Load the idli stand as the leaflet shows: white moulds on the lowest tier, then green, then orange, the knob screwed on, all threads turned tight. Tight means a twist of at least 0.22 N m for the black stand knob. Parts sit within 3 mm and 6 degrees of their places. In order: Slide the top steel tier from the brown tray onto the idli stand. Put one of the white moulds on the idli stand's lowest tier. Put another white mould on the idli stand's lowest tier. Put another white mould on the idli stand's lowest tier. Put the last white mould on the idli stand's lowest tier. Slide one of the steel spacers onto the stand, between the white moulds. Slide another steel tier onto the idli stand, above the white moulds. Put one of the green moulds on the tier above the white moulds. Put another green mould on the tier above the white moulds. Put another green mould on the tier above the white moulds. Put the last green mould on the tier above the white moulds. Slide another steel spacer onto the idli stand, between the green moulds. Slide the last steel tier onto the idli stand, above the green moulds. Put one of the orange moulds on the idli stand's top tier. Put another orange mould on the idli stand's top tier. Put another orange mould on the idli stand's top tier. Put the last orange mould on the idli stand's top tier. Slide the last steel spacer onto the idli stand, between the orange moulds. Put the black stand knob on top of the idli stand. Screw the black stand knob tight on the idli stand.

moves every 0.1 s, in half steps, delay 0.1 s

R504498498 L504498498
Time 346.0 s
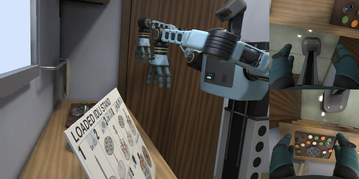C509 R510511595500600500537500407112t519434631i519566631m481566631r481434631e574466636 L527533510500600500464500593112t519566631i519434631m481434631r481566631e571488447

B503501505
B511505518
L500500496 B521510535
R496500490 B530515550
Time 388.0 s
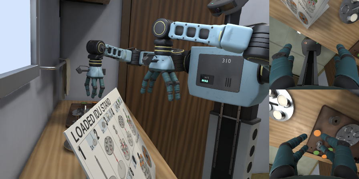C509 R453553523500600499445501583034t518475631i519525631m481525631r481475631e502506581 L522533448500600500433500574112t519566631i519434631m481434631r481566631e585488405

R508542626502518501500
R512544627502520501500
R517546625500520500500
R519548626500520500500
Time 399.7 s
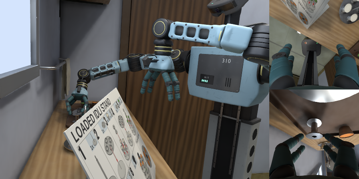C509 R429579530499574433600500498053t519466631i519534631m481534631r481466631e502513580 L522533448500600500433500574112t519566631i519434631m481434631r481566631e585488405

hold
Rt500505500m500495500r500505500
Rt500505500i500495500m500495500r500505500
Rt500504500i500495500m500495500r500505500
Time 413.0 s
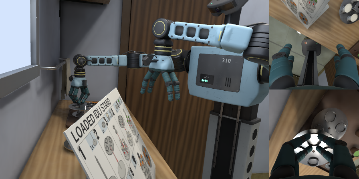C509 R427568548499600501565500576016t520484629i519516630m481512628r481488628e499511576 L522533448500600500433500574112t519566631i519434631m481434631r481566631e585488405

R532436386498506499500
R533436389498506499500
R537438390499506497500
R538438388
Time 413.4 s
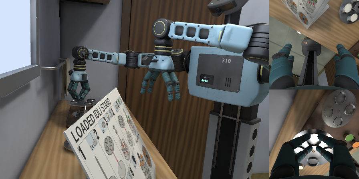C509 R431558530499600500568500574016t520484629i519516630m481512628r481488629e496511572 L522533448500600500433500574112t519566631i519434631m481434631r481566631e585488405

R538442386501504498500
R539446384
R537454384500502500500
R538462382498502499500
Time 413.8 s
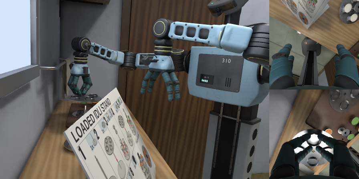C509 R437548511500600501570500572016t520484629i519516630m481512628r481488629e491512562 L522533448500600500433500574112t519566631i519434631m481434631r481566631e585488405

R536470379
R533480376e483484411
R530490379
R524498390
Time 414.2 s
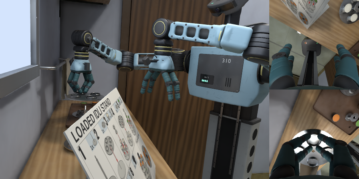C509 R443543489500600500570500571016t520484629i519516630m481512628r481488629e487511547 L522533448500600500433500574112t519566631i519434631m481434631r481566631e585488405

R518506413
R513510441
R507508469
hold
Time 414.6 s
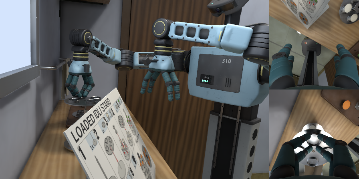C509 R446544473500600500570499571016t520484629i519516630m481512628r481488629e487510534 L522533448500600500433500574112t519566631i519434631m481434631r481566631e585488405

hold
hold
hold
hold
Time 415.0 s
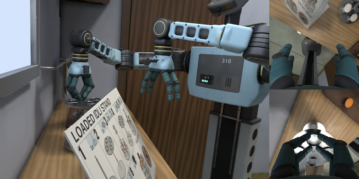C509 R446545471500600500570500571016t520484629i519516630m481512628r481488629e487510533 L522533448500600500433500574112t519566631i519434631m481434631r481566631e585488405

hold
R504502501500494500500
R504508499500490500500
R504516499500490500500
R504518499
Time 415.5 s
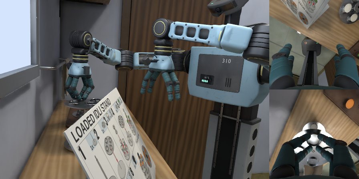C509 R446546471500600500568500574016t520484629i519516630m481512628r481488629e487510533 L522533448500600500433500574112t519566631i519434631m481434631r481566631e585488405

R504512501
R504504501
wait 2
R504498499
R504500499
R504508501
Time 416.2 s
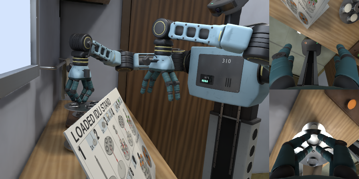C509 R446548471500600500567500575016t520484629i519516630m481512628r481488629e487511534 L522533448500600500433500574112t519566631i519434631m481434631r481566631e585488405

R504518501
R502534501
R503550499
R504568499
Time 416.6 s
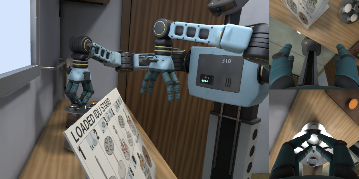C509 R446551471500600500567500575016t520484629i519516630m481512628r481488629e487513534 L522533448500600500433500574112t519566631i519434631m481434631r481566631e585488405

R504580499
R504586501
R504582501
R504562501
